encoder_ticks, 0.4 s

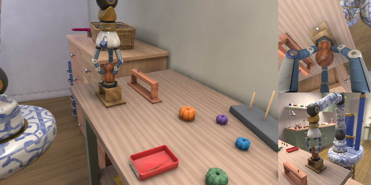R joints -24 9 -26 107 4 65 -119, 450 5 130, 0 0 -100, -43 90 1, 42, tips 0 -29 146, 25 15 147, -25 14 147. Torso joints 459. Base. Camera 135 -683 391, 50 75 -43, 84 -54 3
1779,2147,1758,3271,2098,2788,695,42,0,-29,146,25,15,147,-25,14,147,459,0,0,2048

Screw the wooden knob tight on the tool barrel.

1779,2146,1757,3271,2098,2787,697,31,0,-24,146,20,12,147,-20,11,147,459,0,0,2048
